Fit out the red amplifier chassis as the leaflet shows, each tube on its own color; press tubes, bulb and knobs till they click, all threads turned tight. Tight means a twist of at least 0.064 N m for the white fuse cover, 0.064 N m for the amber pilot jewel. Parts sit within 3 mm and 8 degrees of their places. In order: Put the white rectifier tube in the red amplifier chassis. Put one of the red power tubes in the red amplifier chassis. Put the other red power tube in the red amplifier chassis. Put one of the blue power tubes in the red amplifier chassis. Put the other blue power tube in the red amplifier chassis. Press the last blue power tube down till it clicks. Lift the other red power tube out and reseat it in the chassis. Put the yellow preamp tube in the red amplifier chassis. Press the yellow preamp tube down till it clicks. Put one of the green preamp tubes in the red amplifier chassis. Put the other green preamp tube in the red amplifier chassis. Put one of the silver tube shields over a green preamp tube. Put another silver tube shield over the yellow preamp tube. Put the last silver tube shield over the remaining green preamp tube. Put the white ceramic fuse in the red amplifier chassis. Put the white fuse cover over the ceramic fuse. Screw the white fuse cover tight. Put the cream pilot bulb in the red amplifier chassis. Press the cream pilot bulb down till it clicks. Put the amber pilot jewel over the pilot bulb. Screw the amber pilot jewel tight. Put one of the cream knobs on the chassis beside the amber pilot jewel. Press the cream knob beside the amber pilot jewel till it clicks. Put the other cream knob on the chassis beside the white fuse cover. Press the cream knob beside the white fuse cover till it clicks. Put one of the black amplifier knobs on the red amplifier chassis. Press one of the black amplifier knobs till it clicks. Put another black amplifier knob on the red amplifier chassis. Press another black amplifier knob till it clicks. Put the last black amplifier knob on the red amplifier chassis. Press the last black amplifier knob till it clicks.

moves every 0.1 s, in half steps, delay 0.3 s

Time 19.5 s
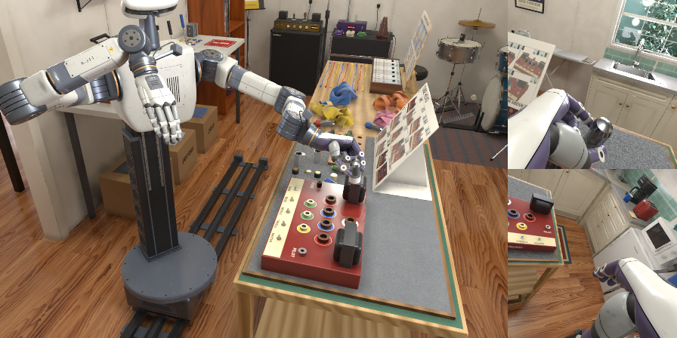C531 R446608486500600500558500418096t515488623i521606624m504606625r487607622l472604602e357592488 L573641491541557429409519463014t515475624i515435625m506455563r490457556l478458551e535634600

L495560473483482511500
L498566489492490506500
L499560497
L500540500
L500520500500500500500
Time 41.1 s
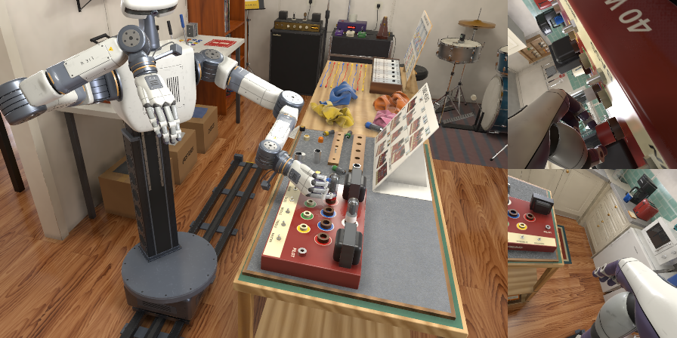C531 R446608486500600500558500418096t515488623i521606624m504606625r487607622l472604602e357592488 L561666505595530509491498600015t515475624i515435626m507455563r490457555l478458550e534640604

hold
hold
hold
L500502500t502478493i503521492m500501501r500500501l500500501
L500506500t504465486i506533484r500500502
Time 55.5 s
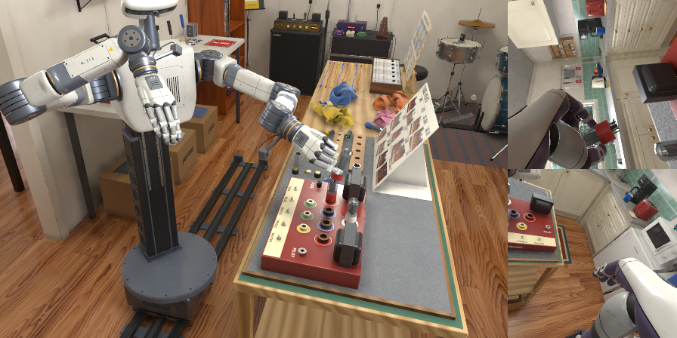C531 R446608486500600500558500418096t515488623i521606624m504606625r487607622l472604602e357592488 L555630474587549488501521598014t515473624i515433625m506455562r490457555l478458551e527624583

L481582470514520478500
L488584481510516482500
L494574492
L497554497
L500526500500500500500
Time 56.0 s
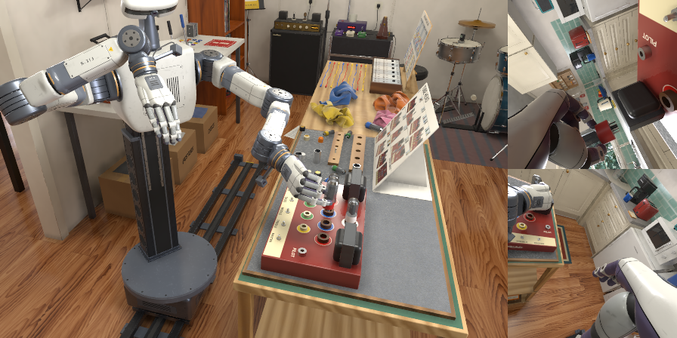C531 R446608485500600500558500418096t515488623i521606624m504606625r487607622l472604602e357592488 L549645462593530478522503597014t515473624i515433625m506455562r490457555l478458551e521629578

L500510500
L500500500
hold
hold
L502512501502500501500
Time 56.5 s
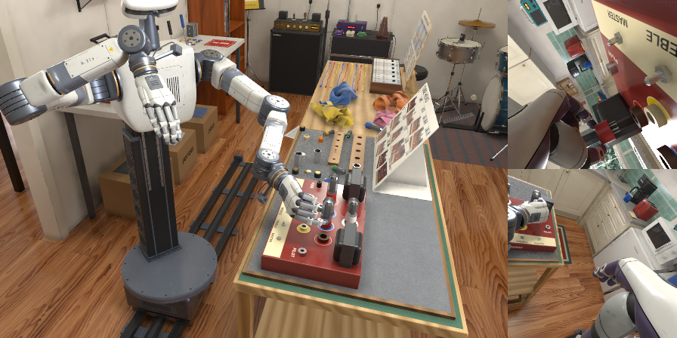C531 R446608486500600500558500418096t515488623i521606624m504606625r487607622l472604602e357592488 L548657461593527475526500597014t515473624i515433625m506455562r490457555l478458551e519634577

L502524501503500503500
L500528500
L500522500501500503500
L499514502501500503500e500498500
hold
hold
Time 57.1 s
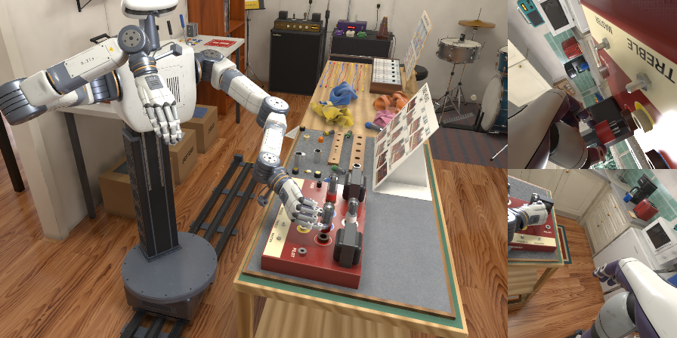C531 R446608486500600500558500418096t515488623i521606624m504606625r487607622l472604602e357592488 L548662461593529476526499597014t515473624i515433625m506455562r490457555l478458551e518636577

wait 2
L501502498
L501504498
L500506500
L498506499
L500506500
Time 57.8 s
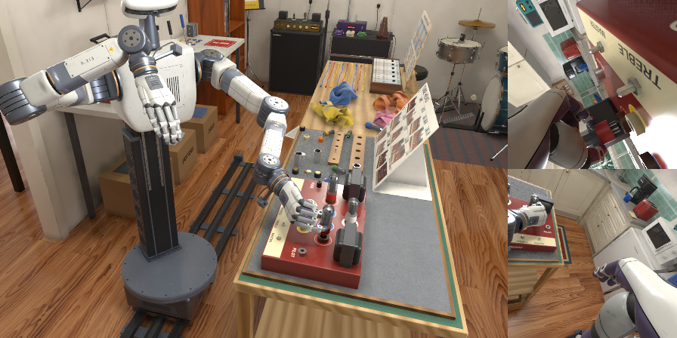C531 R446608486500600500558500418096t515488623i521606624m504606625r487607622l472604602e357592488 L548663461592530476526498597014t515473624i515433625m506455562r490457555l478458551e518635577

L500506500
hold
L500504500
hold
L498504499
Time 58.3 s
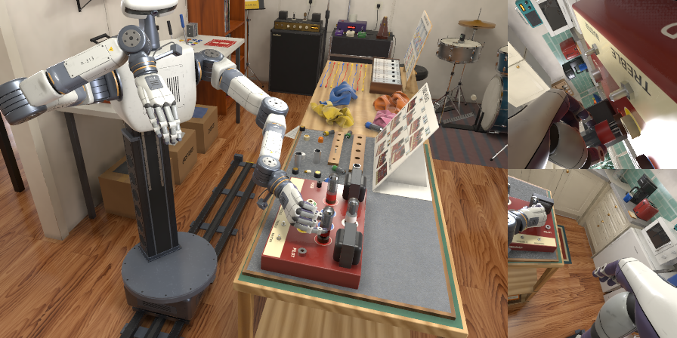C531 R446608486500600500558500418096t515488623i521606624m504606625r487607622l472604602e357592488 L548664461592530476526499597014t515473624i515433625m506455562r490457555l478458551e518636577

L500506500
L500510500
L500510500
L500510500
L502510501
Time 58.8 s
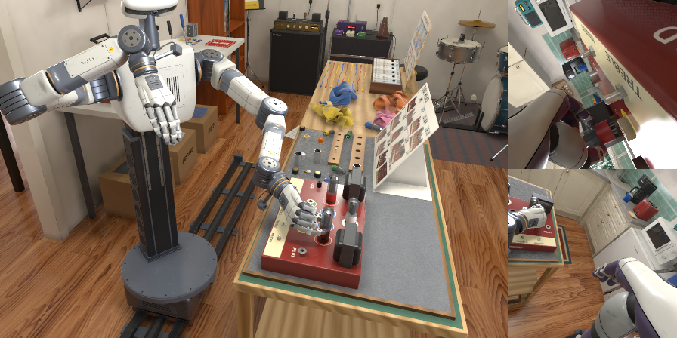C531 R446608486500600500558500418096t515488623i521606624m504606625r487607622l472604602e357592488 L548665461592530476526498597014t515473624i515433625m506455562r490457555l478458551e517637577

L500500500
hold
hold
hold
hold
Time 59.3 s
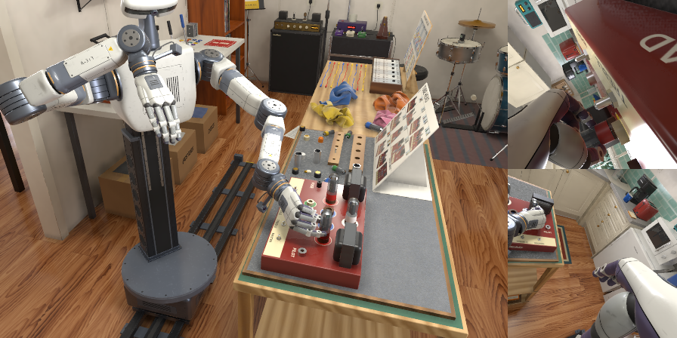C531 R446608486500600500558500418096t515488623i521606624m504606625r487607622l472604602e357592488 L548666461592529476526499597014t515473624i515433625m506455562r490457555l478458551e517638577

hold
Lt501487497i502513497r500500501
L502504501t503475492i504524492m500500502l501501501
L502506501t505462483i507536483
L502510501t505460482i507538481m500500501
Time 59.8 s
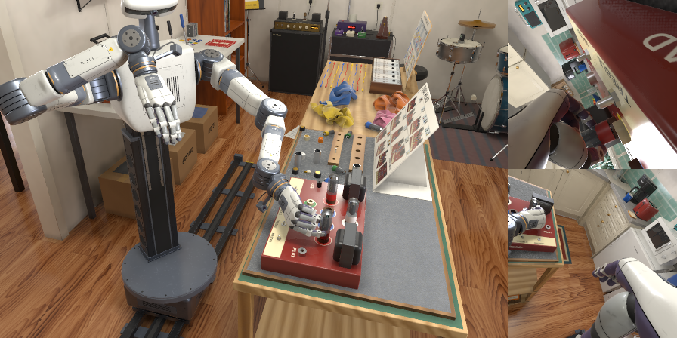C531 R446608486500600500558500418096t515488623i521606624m504606625r487607622l472604602e357592488 L548666461592530476526499597014t515473624i515433625m506455562r490457555l478458551e517637577

L502512501t505460481i507539480m500500499l500499499
L502516501r500500499
L503518499
L503520499t507462482
L504522501
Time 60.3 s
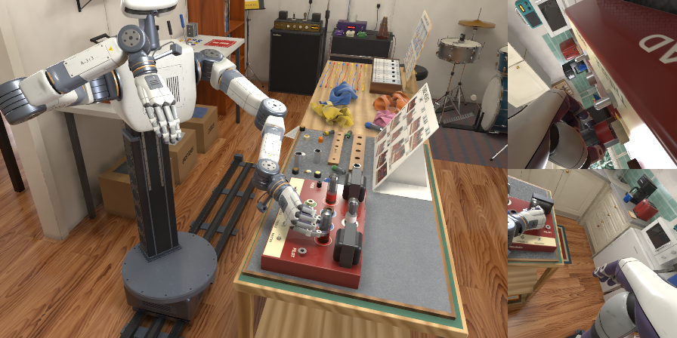C531 R446607486500600500558500418096t515488623i521606624m504606625r487607622l472604602e357592488 L548667461592529475526499597012t514471624i515434625m506455564r490457557l478459552e517638577

L504526501
L504530501
L504532499
L504534499t508462482
L504538499
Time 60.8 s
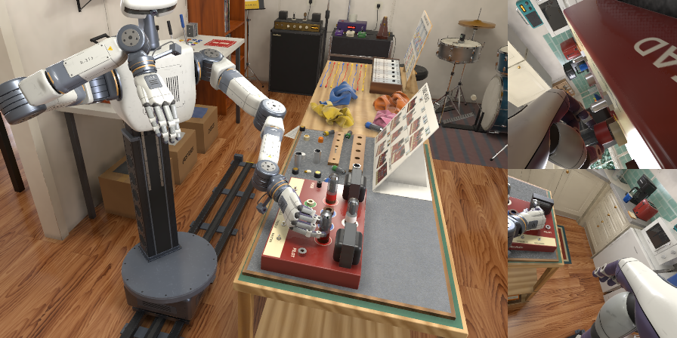C531 R445607486500600500558500418096t515488623i521606624m504606625r487607622l472604602e357592488 L548667461593529475526500597012t512471624i515433625m506455563r490457556l478458551e516638577

L504540499
L504506495502500501500
L505506498504500501500
hold
hold
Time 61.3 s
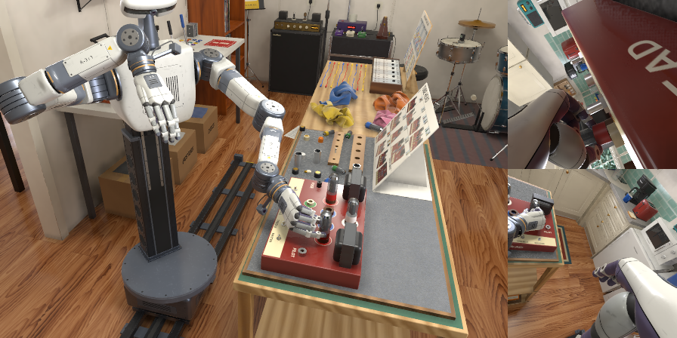C531 R445607487500600500558500418096t515488623i521606624m504606625r487607622l472604602e357592488 L548668461593528475526500597011t510470623i515433625m506455563r490457556l478458551e516639577

hold
L503510499
L503504497500500500500
hold
L503504499
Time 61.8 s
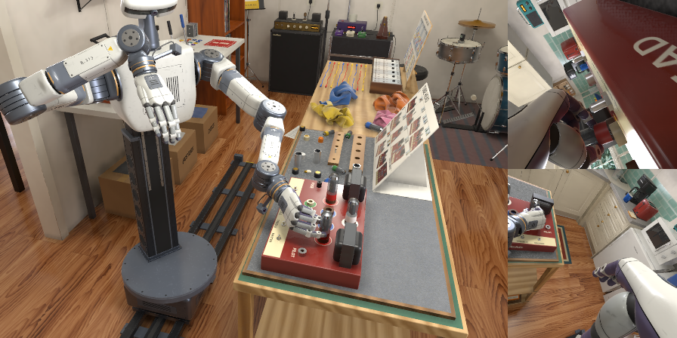C531 R446607486500600500558500418096t515488623i521606624m504606625r487607622l472604602e357592488 L548667461593528475526500597011t512471623i516433625m506455563r490457556l478458551e516639577

hold
L501502498
hold
hold
hold
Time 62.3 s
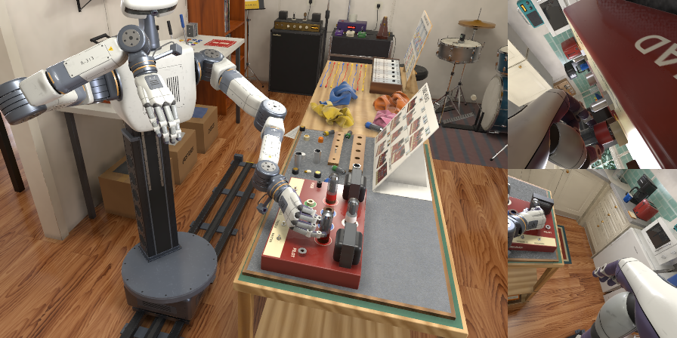C531 R446607486500600500558500418096t515488623i521606624m504606625r487607622l472604602e357592488 L548667461593528475526500597011t512471624i516433625m506455563r490457556l478458551e517639577

hold
L501506498t503477492i503523492
L502510501504500501500t500498500i500502500
L501512503t500502500i500498500
Lt501503500i501496500
Lt502507500i501494500m500501502r500501502l500501501
Lt503506500i499495500m500501506r500502504l501502503
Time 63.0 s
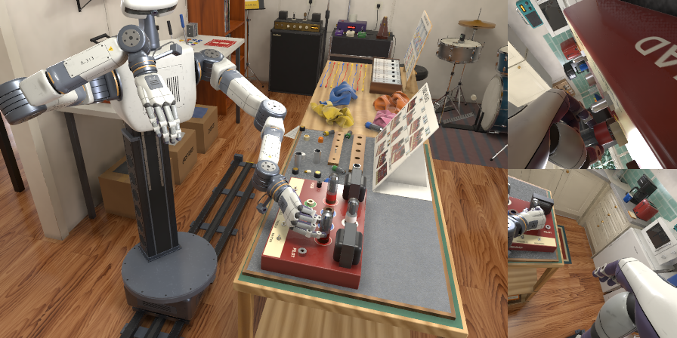C531 R446607486500600500558500418096t515488623i521606624m504606625r487607622l472604602e357592488 L548667461593529475526499597014t511473624i515432626m506455563r490457556l478458551e516639577

Li499499500r500501503l501502506
Lt502500501m500500506r500501506l500500504
Lm500500505l500500502
Lt501499500m500500504r500501505l500500502
Lr500500502
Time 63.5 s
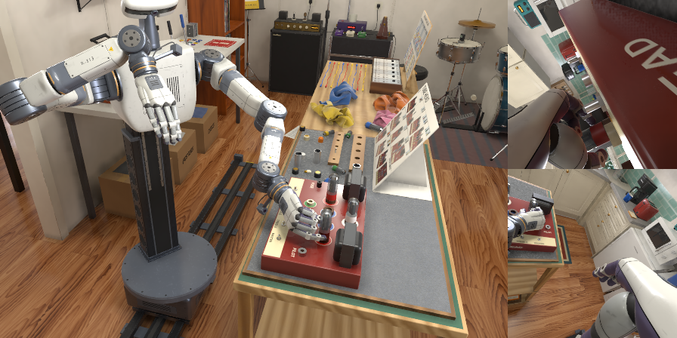C531 R446608486500600500558500418096t515488623i521606624m504606625r487607622l472604602e357592488 L548668461593529476526498597023t514480624i515427626m506457569r490459561l478460556e517639577

Lm500500502r500500502
L498500499l501500501
hold
hold
Ll500501501
L500498500
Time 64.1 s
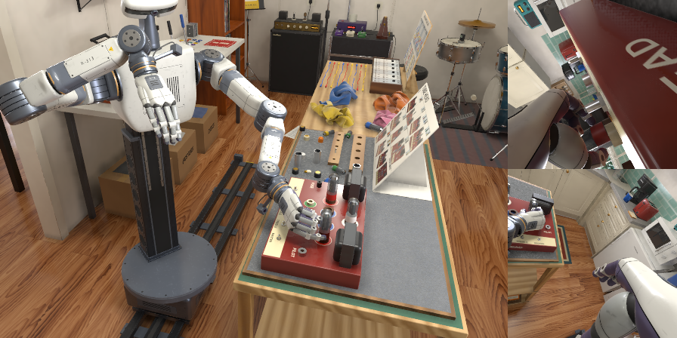C531 R446608486500600500558500418096t515488623i521606624m504606625r487607622l472604602e357592488 L548668461593529476526498597022t515479624i515427626m506457574r490460566l478460558e517639577

L499496502
L500494500
hold
hold
hold
L500478500
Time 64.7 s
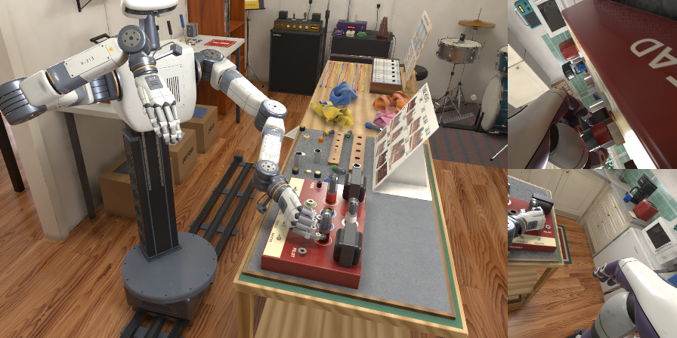C531 R446608486500600500558500418096t515488623i521606624m504606625r487607622l472604602e357592488 L548667461593529476526498597022t515479624i515427626m506457574r490460566l478461559e517639577

L499454502
L500434500
L500430500
L500428500
L500430500
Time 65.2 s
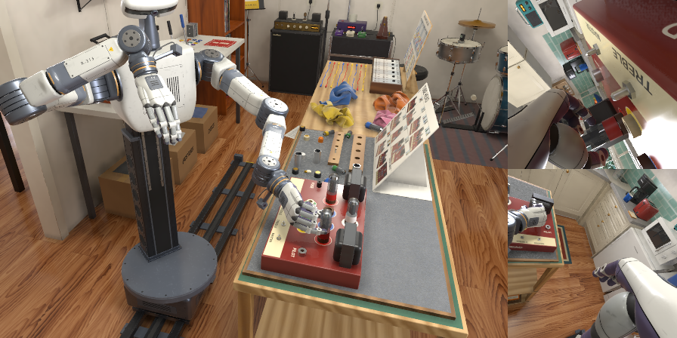C531 R446608486500600500558500418096t515488623i521606624m504606625r487607622l472604602e357592488 L548662461593529476526498597022t515479624i515427626m506457574r490460566l478461559e518637577

L500430500e511458498
L500430500
L500430500
L498432499
L501438498
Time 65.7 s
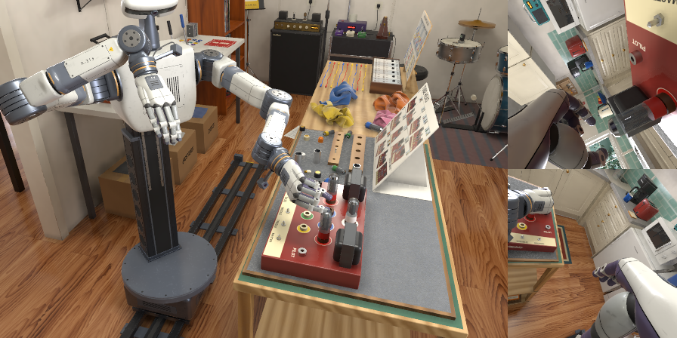C531 R446608486500600500558500418096t515488623i521606624m504606625r487607622l472604602e357592488 L548644461593529476526498597022t515479624i515427626m506457574r490460566l478461559e521628577

L500452500
L500472500
hold
hold
hold
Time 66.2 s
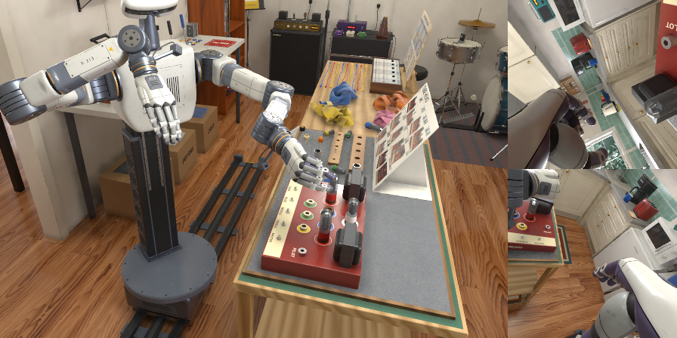C531 R446608486500600500558500418096t515488623i521606624m504606625r487607622l472604602e357592488 L548629461593529476526498597022t515479624i515427626m506457574r490460566l478461559e522620577

L500500500499500502500
L504500508498496512500e505490504
L508498520493490525500e512482508
L513494534490482541500e520476522
L512492549486474557500e526466528
L509490563483468571500e533456537
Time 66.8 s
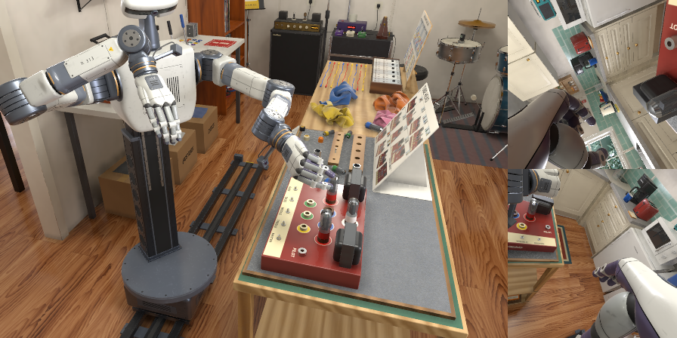C531 R446608486500600500558500418096t515488623i521606624m504606625r487607622l472604602e357592488 L548629462591534477524501597022t515479624i515427626m506457574r490460566l478461559e522619577

Re500498500 L501488575483462579500e535454544
L490484581483456583500e534454553
L478482586488454583500e531452551
L472480585491454580500e528452552
L467480582496458571500e523458549
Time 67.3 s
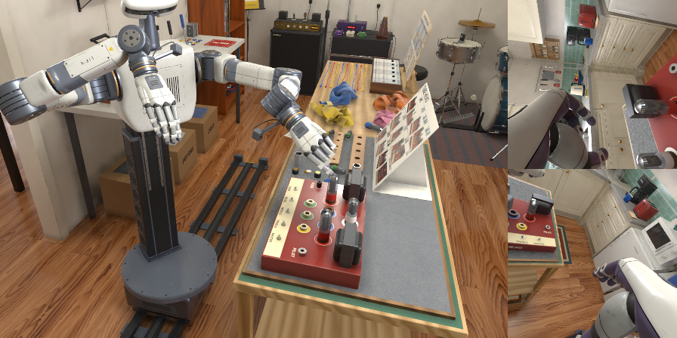C531 R446608486500600500558500418096t515488623i521606624m504606625r487607622l472604602e357591488 L549628477564576490492519598022t515479624i515427626m506457574r490460566l478461559e529610585

L468482573500462559500e518466545
L470482561502470547500e514472539
L478488543503478533500e508482524
L488494523502488518500e504492512
L495498507
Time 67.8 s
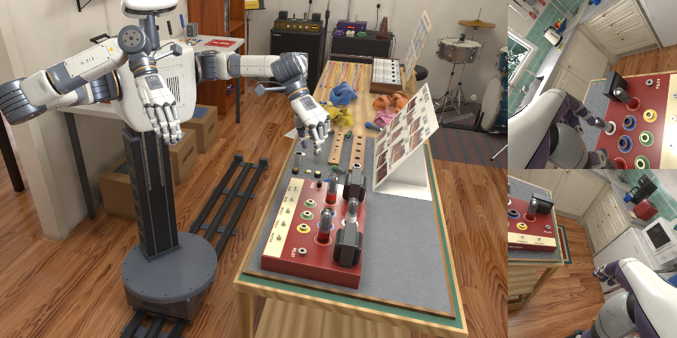C531 R446608486500600500558500418096t515488623i521606624m504606625r487607622l472604602e357592488 L540625498511599499449507586022t515479624i515427626m506457574r490460566l478461559e536600598

hold
hold
hold
hold
B500500493
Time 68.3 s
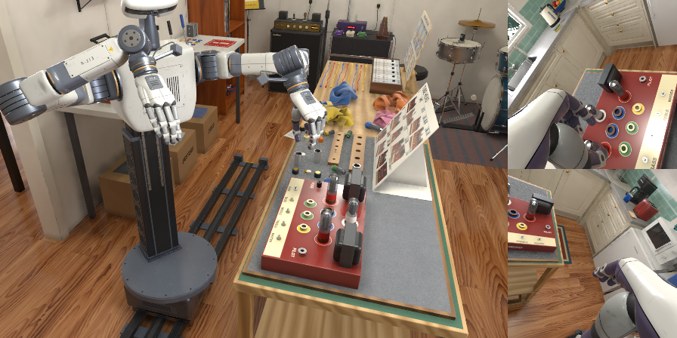C531 R446608486500600500558500418096t515488623i521606624m504606625r487607622l472604602e357591488 L537623502500600500442500582022t515479624i515427626m506457574r490460566l478461559e538598601

B500500478
B500500461
B500500446
B500500438
B500500434
B500500437
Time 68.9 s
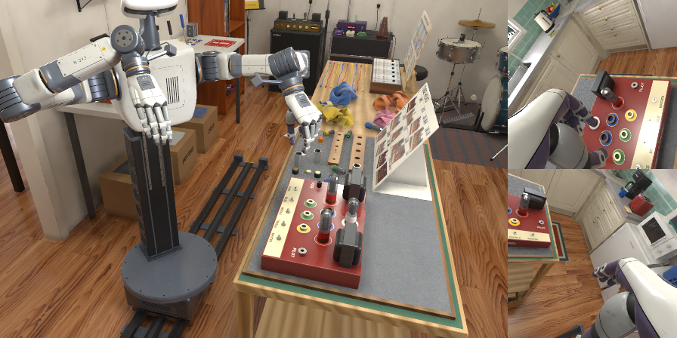C531 R439608484500600500553500415096t515488623i521606624m504606625r487607622l472604602e349591491 L530623495500600500447500585022t515479624i515427626m506457574r490460566l478461559e536598593

B500500445
B500500459
B500500476
hold
hold
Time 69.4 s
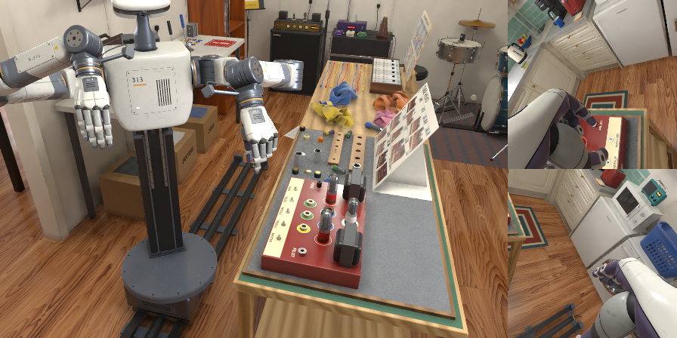C531 R407608479500600500532500405096t515488623i521606624m504606625r487607622l472604602e322592507 L499623469500600500468500595022t515479624i515427626m506457574r490460566l478461559e528597564

hold
hold
hold
L518490498t500496500i500505500
L544484496
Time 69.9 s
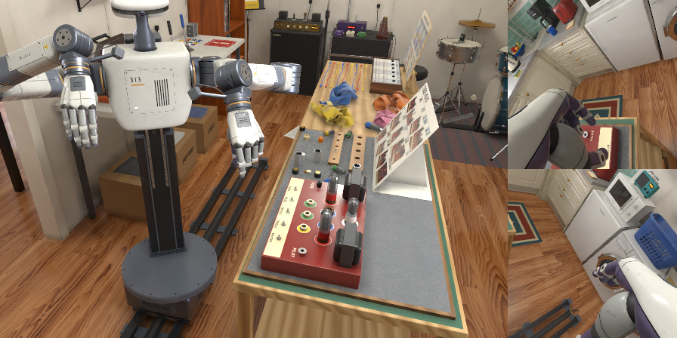C531 R402608479500600500528500404096t515488623i521606624m504606625r487607622l472604602e318591510 L493623465500600500472500596022t515479624i515427626m506457574r490460566l478461559e525598559

L572482494t500496500i500506500
L587488493t500496500i500506500
L601496491i500506500
L603506492t500497500i500506500
L605516491t500496500i500506500e514508515
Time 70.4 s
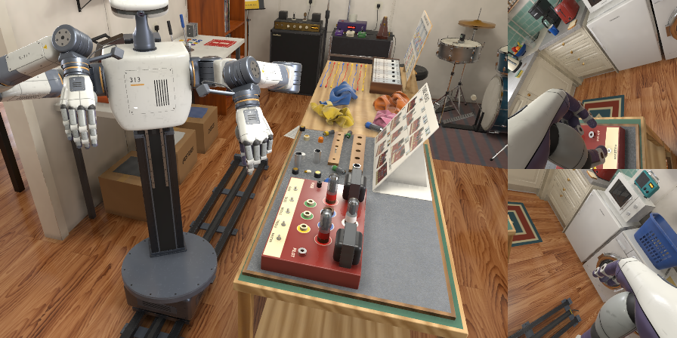C531 R401608479500600500528500404096t515488623i521606624m504606625r487607622l472604602e318591510 L500621465500600500472500596016t515475624i516432626m506457574r490460566l478461559e527597561

L603526492i501506500e512510515
L599536491t500496500i501506500e507514505
L592546492t500496500i501506500e506522502
L586558492t499496500i500506499e505528504
L577568493t499496500e504532501
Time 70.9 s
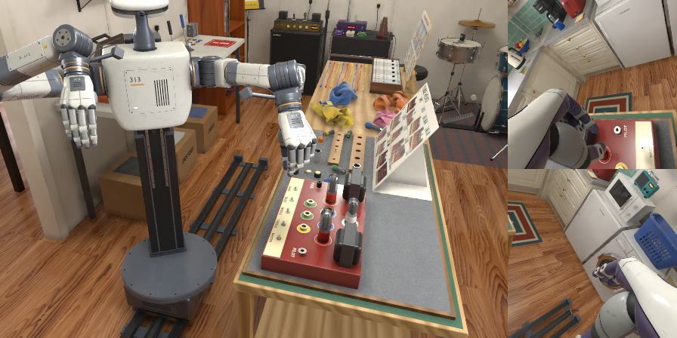C531 R401608479500600500528500404096t515488623i521606624m504606625r487607622l472604602e318591510 L526623462500600500472500596005t515470624i516442626m506457574r490460566l478461559e530599564

L559572495t500496500e503532497
L539568497t500496500e503530503
L522558497t500495500
L511544498t500495500
L504522499
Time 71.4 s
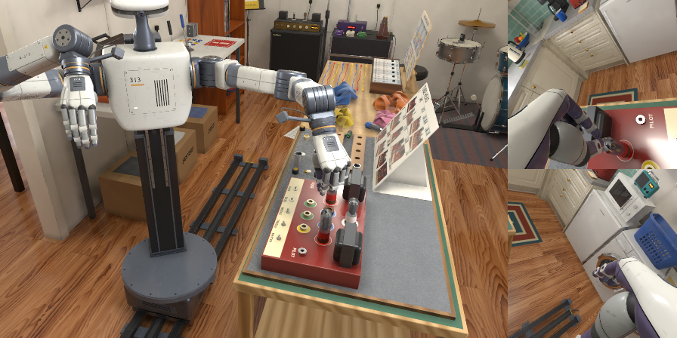C531 R402608479500600500528500404096t515488623i521606624m504606625r487607622l472604602e318592510 L547639461500600500472500596000t515463624i517449625m506457574r490460566l478461559e531607564

L502508501t501489496i502511496m500500499r500500499l501500499
Lt501495498i501506498m500500497r500500497l501500497
hold
Lm500500497r500500497l500500497
Lt501496499i501504499m500500497r500499497l500499498
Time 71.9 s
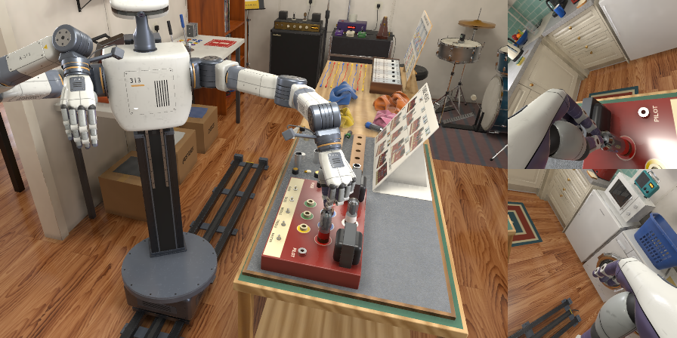C531 R401608479500600500528500404096t515488623i521606624m504606625r487607622l472604602e318592510 L550647460500600500472500596000t515459625i517449625m506457574r490460566l479461559e531610564

Lm500500497
hold
L498502499
L498506499
L500512500t500496498
L500512500
